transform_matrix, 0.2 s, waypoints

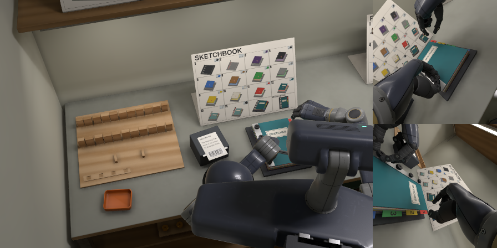R 658 27 97, 38 41 -83, 4 89 45, 9, tips 15 30 124, 15 64 126, 6 44 74, -10 40 66, -21 39 60. L 479 108 60, -1 0 -100, -100 5 0, 12, tips 15 -33 124, 25 -60 125, 6 -61 124, -9 -40 58, -21 -41 52. Base. Camera -494 141 1422, 61 18 -77, 23 -97 -4
right matrix: -0.924 0.038 0.381 0.658 0.205 0.890 0.408 0.027 -0.324 0.455 -0.830 0.097; gripper: 0.009; thumb: 0.015 0.030 0.124; index: 0.015 0.064 0.126; middle: 0.006 0.044 0.074; ring: -0.010 0.040 0.066; little: -0.021 0.039 0.060
left matrix: -0.051 -0.999 -0.005 0.479 -0.999 0.051 -0.003 0.108 0.003 0.005 -1.000 0.060; gripper: 0.012; thumb: 0.015 -0.033 0.124; index: 0.025 -0.060 0.125; middle: 0.006 -0.061 0.124; ring: -0.009 -0.040 0.058; little: -0.021 -0.041 0.052
base: 0.000 0.000 0.000

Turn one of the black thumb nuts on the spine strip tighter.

right matrix: -0.924 0.038 0.381 0.658 0.205 0.890 0.408 0.026 -0.324 0.455 -0.830 0.097; index: 0.016 0.064 0.126
left matrix: -0.051 -0.999 -0.005 0.479 -0.999 0.051 -0.002 0.108 0.003 0.005 -1.000 0.061; gripper: 0.000; thumb: 0.017 -0.046 0.120; index: 0.023 -0.052 0.122; middle: 0.006 -0.055 0.122; ring: -0.010 -0.041 0.057; little: -0.021 -0.042 0.051
